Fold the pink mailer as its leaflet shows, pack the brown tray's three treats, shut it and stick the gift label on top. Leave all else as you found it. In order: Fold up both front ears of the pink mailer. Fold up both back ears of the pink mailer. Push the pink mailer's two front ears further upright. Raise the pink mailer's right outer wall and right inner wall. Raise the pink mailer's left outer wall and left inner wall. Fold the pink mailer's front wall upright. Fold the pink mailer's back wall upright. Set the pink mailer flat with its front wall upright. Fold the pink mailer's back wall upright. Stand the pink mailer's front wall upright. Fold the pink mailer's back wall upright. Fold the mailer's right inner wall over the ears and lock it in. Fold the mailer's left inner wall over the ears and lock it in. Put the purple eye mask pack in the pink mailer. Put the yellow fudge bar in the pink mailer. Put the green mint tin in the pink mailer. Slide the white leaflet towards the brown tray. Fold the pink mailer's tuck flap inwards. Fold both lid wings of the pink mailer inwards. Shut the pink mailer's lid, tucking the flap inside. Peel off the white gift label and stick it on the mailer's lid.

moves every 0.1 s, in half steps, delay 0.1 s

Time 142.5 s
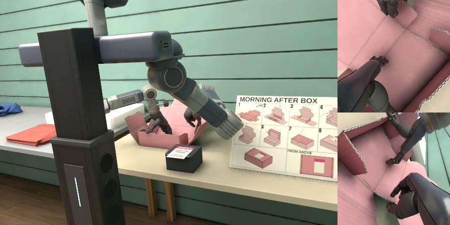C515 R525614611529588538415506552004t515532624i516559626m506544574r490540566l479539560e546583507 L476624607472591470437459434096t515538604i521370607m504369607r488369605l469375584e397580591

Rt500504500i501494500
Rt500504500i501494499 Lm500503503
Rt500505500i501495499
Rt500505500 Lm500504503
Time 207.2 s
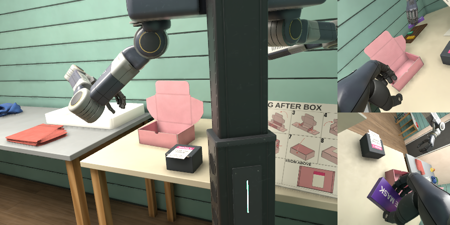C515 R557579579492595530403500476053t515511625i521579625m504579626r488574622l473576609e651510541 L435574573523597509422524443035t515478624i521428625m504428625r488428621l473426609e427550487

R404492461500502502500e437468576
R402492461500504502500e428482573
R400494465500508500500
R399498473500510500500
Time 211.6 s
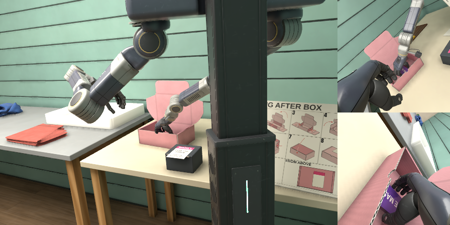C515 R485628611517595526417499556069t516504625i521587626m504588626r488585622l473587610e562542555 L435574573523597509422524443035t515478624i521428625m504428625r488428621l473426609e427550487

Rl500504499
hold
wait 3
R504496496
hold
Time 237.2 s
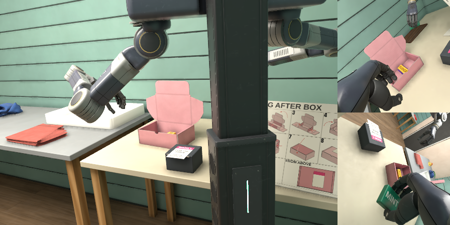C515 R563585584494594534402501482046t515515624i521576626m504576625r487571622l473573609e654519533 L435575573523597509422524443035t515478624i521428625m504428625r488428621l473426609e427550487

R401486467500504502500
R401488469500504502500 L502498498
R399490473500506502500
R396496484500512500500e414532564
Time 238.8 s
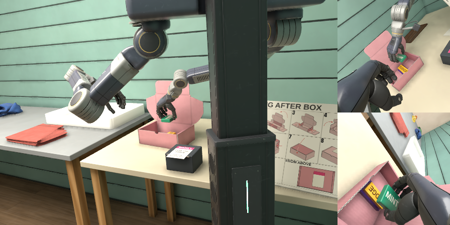C515 R487600607518594529414501551046t515515624i521576626m504576625r487571622l473573609e574536563 L435575573523597509422524443035t515478624i521428625m504428625r488428621l473426609e427550487

R495502514
hold
hold
hold
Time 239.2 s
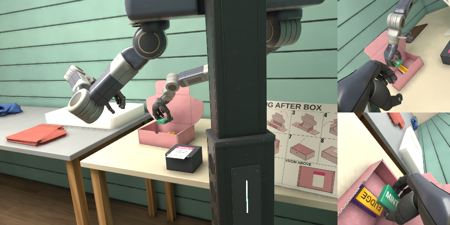C515 R485602611519594529417500556046t515515624i521576625m504576625r487571622l473573609e572536562 L435574573523597509422524443035t515478624i521428625m504428625r488428621l473426609e427550487

hold
R502500500
hold
hold
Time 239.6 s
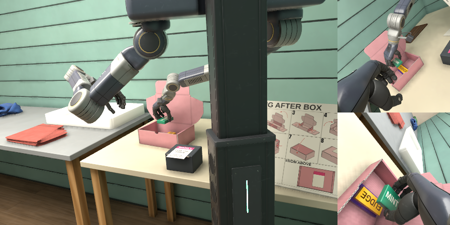C515 R485602611519594529417500556046t515515624i521576625m504576625r487571622l473573609e571536562 L435575573523597509422524443035t515478624i521428625m504428625r488428621l473426609e427550487

R504502500
R504532500
R502562498
R502568496
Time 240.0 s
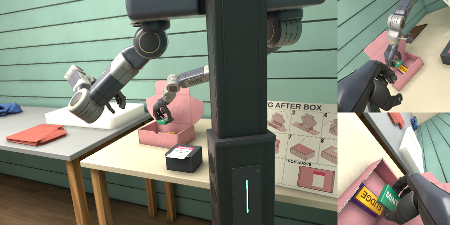C515 R485607611519594529417500556046t515515624i521576625m504576625r487571622l473573609e570539560 L435574573523597509422524443035t515478624i521428625m504428625r488428621l473426609e427550487

R502558498
R502546498
R504532498500500500500t500509499i500496500m500496499r500499500
R504516498t500503500i500499500m500499500
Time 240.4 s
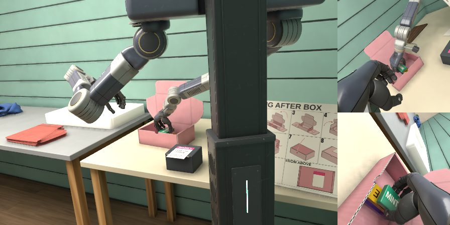C515 R485618611520594529417500556046t515515624i521576625m504576625r487571622l473573609e566542557 L435574573523597509422524443035t515478624i521428625m504428625r488428621l473426609e427550487

Rt500499500i500501500m500501500r500501500l500501500
Rt500498500i500502500m500502500r500503500l500503500
Rt500497500i500503500m500504500r500504500l500504500
Rt500496500i500504500m500504500r500505500l500505500
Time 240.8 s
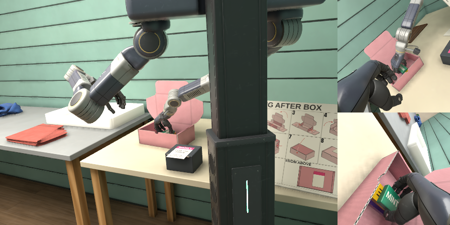C515 R485621611520594529417500556050t515513625i521578625m504578625r487573622l473574609e565543556 L435574573523597509422524443035t515478624i521428625m504428625r488428621l473426609e427550487

Rt500493500i500508500m500509500r500514500l500514500
Ri500507500
Rt500497500
hold
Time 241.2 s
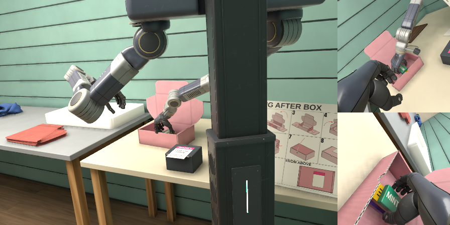C515 R485621611520594529417500556063t515507625i521585626m504585626r487584622l472588609e565543556 L435574573523597509422524443035t515478624i521428625m504428625r488428621l473426609e427550487

hold
hold
R502456498e512482517
R501414492500502502500t500505500i500496500m500496500r500496500l500496500e527468532
R500404476496504502500t500512500i500488500m500488500r500488500l500489500
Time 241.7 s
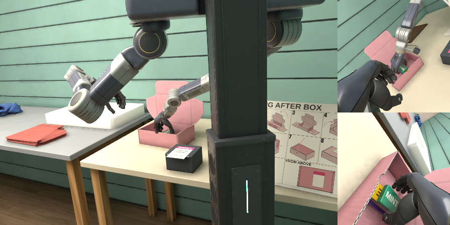C515 R485617611520594529417500556065t515507625i521586625m504587625r487587622l473589609e567542557 L435575573523597509422524443035t515478624i521428625m504428625r488428621l473426609e427550487

R498412456492504505500t500512500m500488500r500488500l500489500
R494418440491506507500t500511500i500488500m500488500r500488500l500490500
R493426430489508507500t500508500i500494500m500494500r500495500l500496500
R493430428489510507500t500503500i500495500m500495500r500495500l500496500
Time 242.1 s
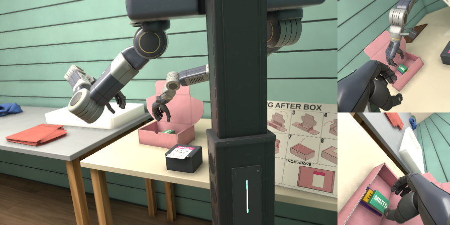C515 R484598603517596524419499559041t515519625i521574626m504574626r487575622l473577609e574537562 L435574573523597509422524443035t515478624i521428625m504428625r488428621l473426609e427550487

R494436432491508507500t500503500l500497500e501484508
R496460456494504505500t500503499i500497499
R500486484496502500500t500502500i501500500
hold
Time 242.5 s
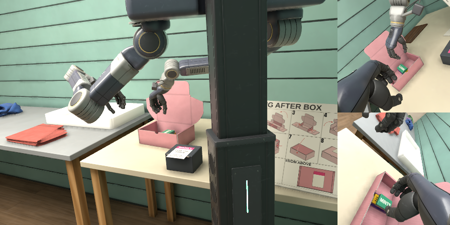C515 R482586590513598517422499563031t515524624i521569625m504570626r487570622l473573609e575535564 L435574573523597509422524443035t515478624i521428625m504428625r488428621l473426609e427550487

Ri500501500
hold
B499504496
B497510488
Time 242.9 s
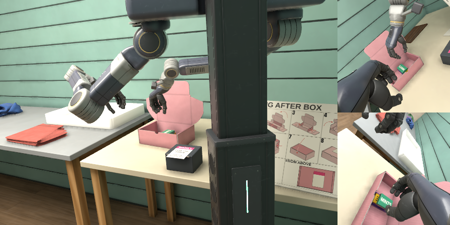C515 R482586590514598516423501563030t515524625i521569625m504569626r487570622l473572609e575534564 L435575573523597509422524443035t515478624i521428625m504428625r488428621l473426609e427550487

B494518479
B492526470
B490534462
B489540455
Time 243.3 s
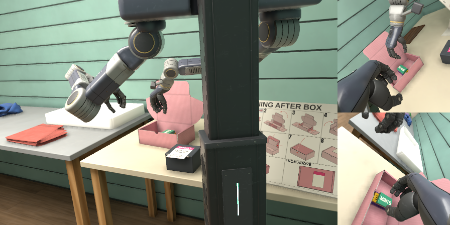C515 R483586590515598515427500569030t515524625i521569625m504569626r487570622l473572609e572534556 L435574577523597507418524448035t515478624i521428625m504428625r488428621l473426609e418550493

B487545449
B486549443
B485554437
B485557433
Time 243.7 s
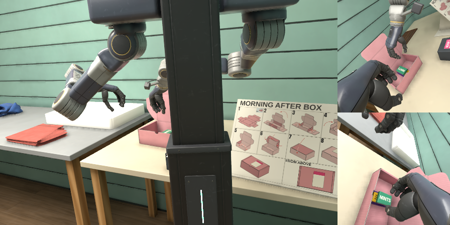C515 R482586591517598513438500578030t515524625i521569625m504569626r487570622l473572609e567534546 L432574584524597504411524460035t515478624i521428625m504428625r488428621l473426609e406550502

B484560431
B484561430
B483562430
B484561430
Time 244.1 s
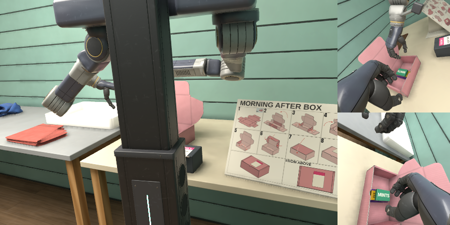C515 R482586592519598509458500591030t515524625i521569625m504569626r487570622l473572609e553534527 L432574597525597498405524482035t515478624i521428625m504428625r488428621l473426609e386550527

B484559432
B485556434
B486553439
B487549444
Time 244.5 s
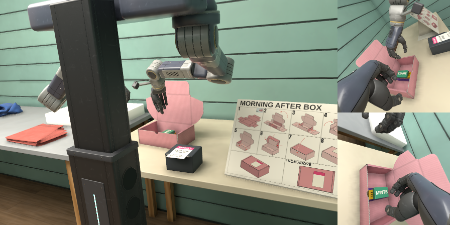C515 R482586593521598505475501597030t515524625i521569625m504569626r487570622l473572610e542534518 L434574607524597493403524500035t515478624i521428625m504428625r488428621l473426609e377550543

B487543450
B489537456
B491531464
B493524472
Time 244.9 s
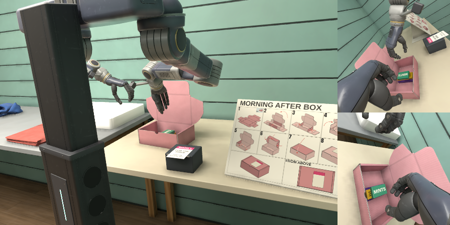C515 R483586594521598502490501600030t515524625i521569625m504569626r487570622l473572609e530534510 L438575616523597490404524515035t515478624i521428625m504428625r488428621l473426609e371550561

B494517480
B497509489
hold
hold
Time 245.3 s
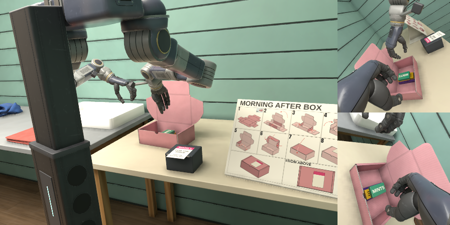C515 R483586595521598500497501600030t515524625i521569625m504569626r487570622l473572609e525535507 L440575619522597488405524521035t515478624i521428625m504428625r488428621l473426609e370550569

hold
hold
hold
L497500498
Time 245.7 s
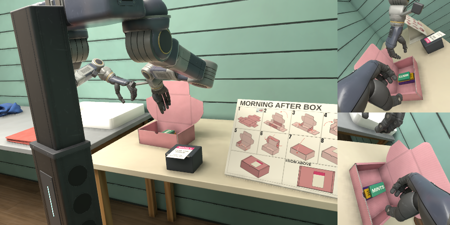C515 R484586594521598500497500600030t515524625i521569625m504569626r487570622l473572610e525534508 L440574618522597489405524521035t515478624i521428625m504428625r488428621l473426609e370550568

R500508497e500510500 L500508497e500508503
R502524497e500526500 L502522497e502524504
R504538495e500538500 L502534497e502538504
R502540497e499542502 L502540497e500542503
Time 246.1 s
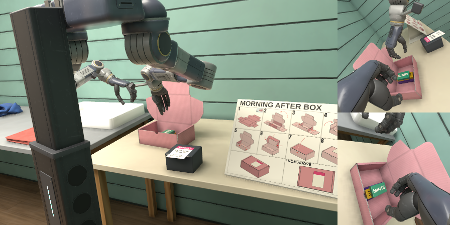C515 R483588594521598500497500600030t515524625i521569625m504569626r487570622l473572609e525537508 L440577619522597489405524521035t515478624i521428625m504428625r488428621l473426609e370553569

R500532497e499536502 L500534497e500534503
R498516499e499520502 L498518496e502520501
hold
L501498496
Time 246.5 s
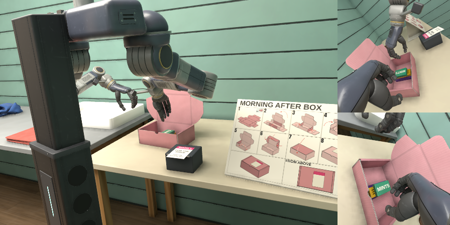C515 R483595595521598500497501600030t515524625i521569625m504569626r487570622l473572609e525544508 L440584619522597488405524521035t515478624i521428625m504428625r488428621l473426609e370560569

R501500496
hold
hold
R517494473500490500500
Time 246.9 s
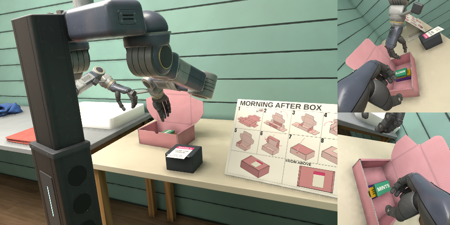C515 R483595594521598500497500600030t515524625i521569625m504569626r487570622l473572609e525544508 L440584619522597488405524521035t515478624i521428625m504428625r488428621l473426609e370560568

R541488436501476498500 L500498497
R559484412501466498500e584508410
R565484404500464500500e583500399
R565484406500464500500e573494392
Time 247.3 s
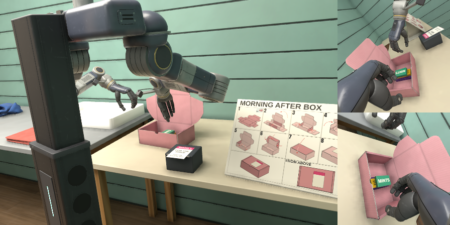C515 R491594584522598504481500598030t515525625i521569625m504569626r487570622l473572610e537546496 L440584619522597488405524521035t515478624i521428625m504428625r488428621l473426609e370560568

R562486407500464500500e562488390
R561484408498464499500
R562484407498464499500
R565484406501462498500
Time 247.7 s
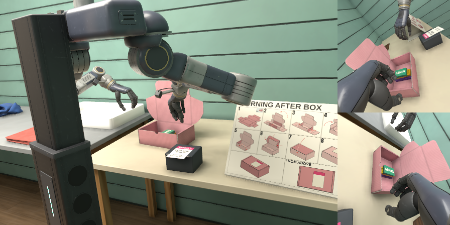C515 R505590564520597510456500590030t515525625i521569625m504569626r487570622l473572609e551544471 L440584619522597488405524521035t515478624i521428625m504428625r488428621l473426609e370560569

R565486406500464500500e522468385
R565490406500466500500
R565494406498466499500
R565500406498466499500
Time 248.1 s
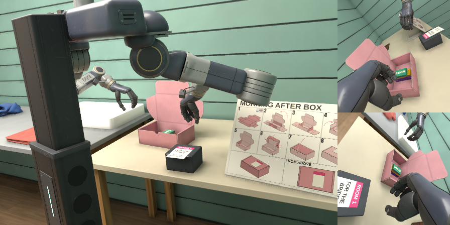C515 R519587545517597516434499575030t515525625i521569625m504569626r487570622l473572610e555539446 L440584619522597488405524521035t515478624i521428625m504428625r488428621l473426609e370560569

R566502409500468500500
R566508409500472500500e473502424
R566514409498474499500e474498434
R566518409498474499500e474500444
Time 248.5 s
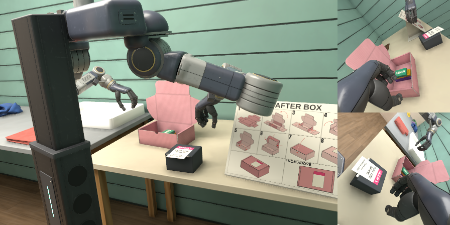C515 R534588523514597521417500556030t515525625i521569625m504569626r487570622l473572610e548539422 L440584618522597488405524521035t515478624i521428625m504428625r488428621l473426609e370560569

R566520409499474502500e476502455
R566524409499476502500e478500462
R566526412498480499500e482496470
R568526413498484499500e484496474
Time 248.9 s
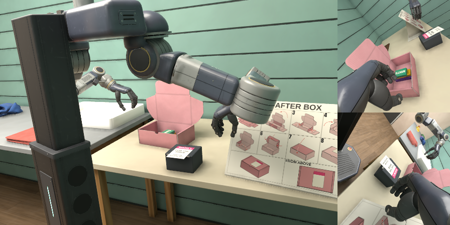C515 R546592506510597523409499541030t515525625i521569625m504569626r487570622l473572610e544540414 L440584618522597488405524521035t515478624i521428625m504428625r488428621l473426609e370560569

R566526415500488500500e485498479
R569528419503498500500e482504480
R572532424506510502500e481508482
R574534428507520500500e482512484
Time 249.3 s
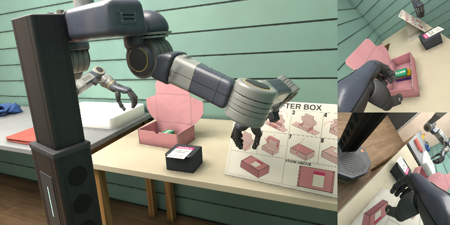C515 R561599488508597525406499534030t515525625i521569625m504569626r487570622l473572610e540540408 L440584618522597489405524521035t515478624i521428625m504428625r488428621l473426609e370560569

R572534434507528500500e481518489
R567532442509534501500e483518493
R561530450509536501500e485516494
R556528459509536501500e487518498
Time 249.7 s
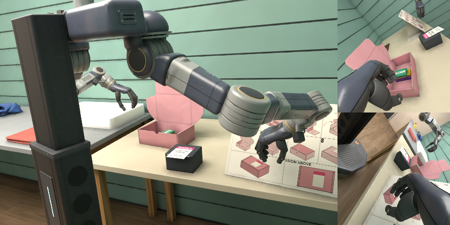C515 R577606474512595529415495552030t515525625i521569625m504569626r487570622l473572610e536543406 L440584618522597489405524521035t515478624i521428625m504428625r488428621l473426609e370560569

R550526465509536501500e487520501
R549524466510538500500e487520501
R549524466510538500500
R535518476507528500500
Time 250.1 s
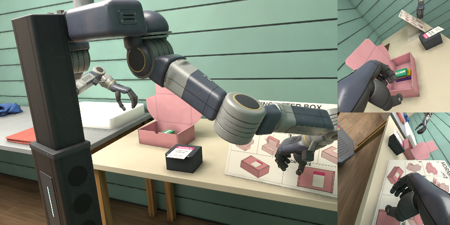C515 R589612466519593532432489573030t515525625i521569625m504569626r487570622l473572610e533547405 L440584618522597489405524521035t515478624i521428625m504428625r488428621l473426609e370560569

hold
R501500498
hold
hold
R504498508
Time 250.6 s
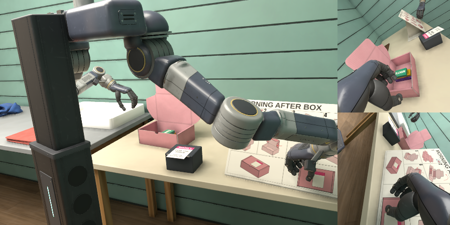C515 R594614463523592532442486580030t515525625i521569625m504569626r487570622l473572609e532550406 L440584618522597489405524521035t515478624i521428625m504428625r488428621l473426609e370560569

R513498519
R519498528
R519498531
R517498527
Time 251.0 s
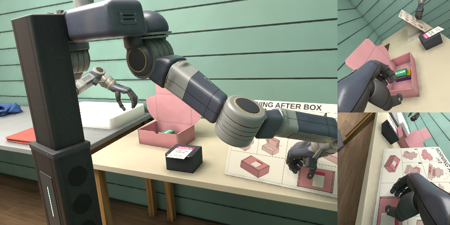C515 R598614467522592532441486580030t515525625i521569625m504569626r487570622l473572610e536549411 L440584618522597489405524521035t515478624i521428625m504428625r488428621l473426609e370560569

R514498525502502501500
R511500525
R510500527500504503500r500501500e518494520
R510500527500504503500e519492518
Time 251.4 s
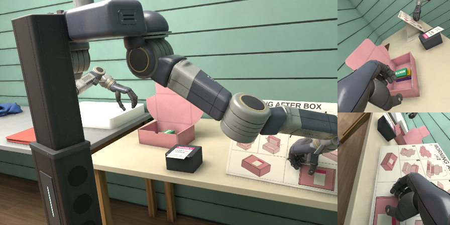C515 R601614472522592533442485580030t515525625i521569625m504569626r487568621l473572610e539549414 L440584618522597489405524521035t515478624i521428625m504428625r488428621l473426609e370560569

R511500525500502503500r500503501
R511500525502502501500
R511500525502502501500r500503501
R506500519502502501500
